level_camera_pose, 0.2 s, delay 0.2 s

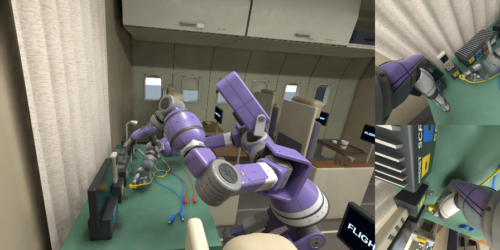R -203 515 741, -20 0 -98, 0 100 0, 1, tips 16 35 124, 16 57 126, 6 45 63, -10 44 56. L -147 328 664, 0 100 0, 100 0 -6, 96, tips 15 12 123, 21 -106 124, 4 -106 125, -13 -107 122. Base. Camera 569, 2 29 96, 100 -6 0
R449629435480500402500600500001t500500500i500500500m500500500r500500500 L463582416500600500600500494096t500500500i500500500m500500500r500500500 B500500500

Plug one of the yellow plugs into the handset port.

R447631435479500402500600500000t501519493i504480491m500499501r500499500
